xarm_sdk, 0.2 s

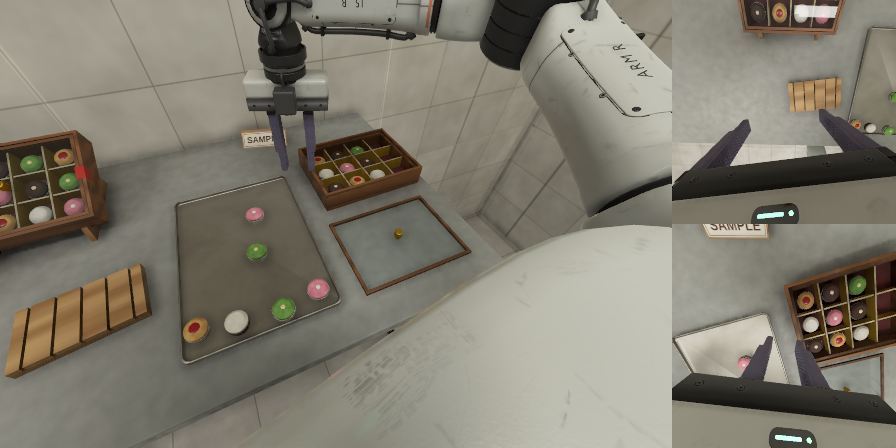R 552 -226 81, 0 -1 -100, -56 -83 1, 42. L 484 289 202, 0 0 -100, 0 -100 0, 128. Head -33 49. Camera 135 -43 411, 55 -36 -76, -55 -84 0
right.set_servo_cartesian([551.7, -226.3, 80.6, 179.5, -0.2, -33.7])
right.set_gripper_position(278)
left.set_servo_cartesian([483.8, 289.3, 202.1, -180.0, 0.0, 0.0])
left.set_gripper_position(850)
head.move(-33.4, 49.2)

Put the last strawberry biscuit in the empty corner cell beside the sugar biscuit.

right.set_servo_cartesian([541.2, -167.9, 73.6, 180.0, 0.3, -36.7])
left.set_servo_cartesian([483.7, 289.8, 201.9, -180.0, 0.0, -0.1])
